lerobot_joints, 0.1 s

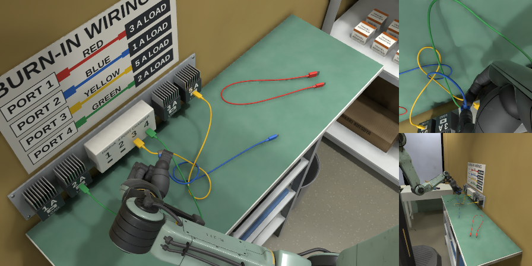R joints 24 10 103 -48 -93 -87, 412 -386 135, -45 -89 -12, 41 -8 -91, 0, tips 22 45 128, 26 67 131, 8 54 75, -13 52 67. Torso joints 710. Base. Camera 443 101 928, -12 -55 -82, -98 21 0
{"j1.pos": 24.4, "j2.pos": 10.3, "j3.pos": 103.2, "j4.pos": -47.5, "j5.pos": -93.5, "j6.pos": -86.6, "grip.pos": 0, "thumb_x.pos": 22.2, "thumb_y.pos": 45.3, "thumb_z.pos": 128.0, "index_x.pos": 25.9, "index_y.pos": 67.2, "index_z.pos": 130.6, "middle_x.pos": 8.1, "middle_y.pos": 54.0, "middle_z.pos": 75.1, "ring_x.pos": -13.4, "ring_y.pos": 52.1, "ring_z.pos": 67.2, "t1.pos": 709.8, "forward.pos": 0.0, "left.pos": 0.0, "turn_left.pos": 0.0}

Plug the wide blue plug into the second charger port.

{"j1.pos": 22.1, "j2.pos": 11.4, "j3.pos": 100.8, "j4.pos": -46.5, "j5.pos": -92.8, "j6.pos": -93.0, "grip.pos": 0, "thumb_x.pos": 25.6, "thumb_y.pos": 63.2, "thumb_z.pos": 117.4, "index_x.pos": 29.0, "index_y.pos": 48.0, "index_z.pos": 118.0, "middle_x.pos": 8.1, "middle_y.pos": 54.6, "middle_z.pos": 74.6, "ring_x.pos": -13.4, "ring_y.pos": 52.2, "ring_z.pos": 67.3, "t1.pos": 709.7, "forward.pos": 0.1, "left.pos": 0.0, "turn_left.pos": 0.0}
